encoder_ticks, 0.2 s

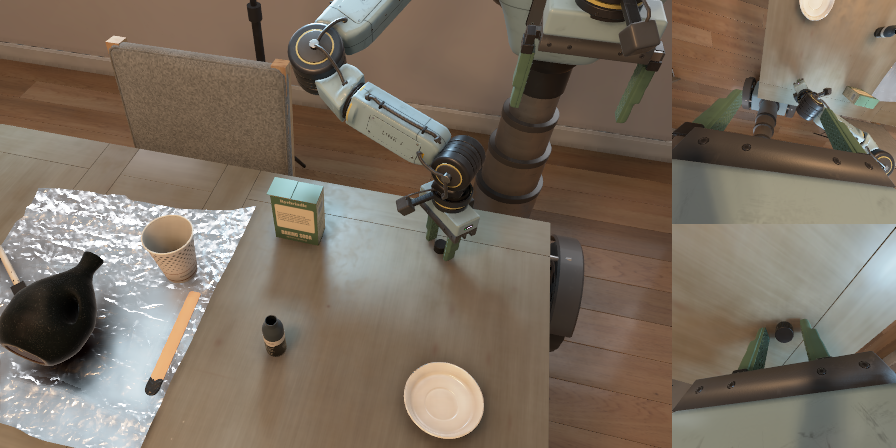R joints 62 36 -92 104 63 -78 -62, 383 -142 17, 0 0 -100, -73 -69 0, 44. L joints 119 0 -99 60 -60 97 -120, 472 -34 428, 0 0 -100, 0 -100 0, 110. Torso joints 291. Camera 1051 -162 824, -63 -17 -76, -26 97 -1
2753,2463,1004,3235,2765,1157,1338,44,3406,2044,925,2729,1362,3156,683,110,291

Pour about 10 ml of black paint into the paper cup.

2763,2466,1007,3247,2768,1145,1343,44,3406,2044,925,2730,1362,3156,683,110,291
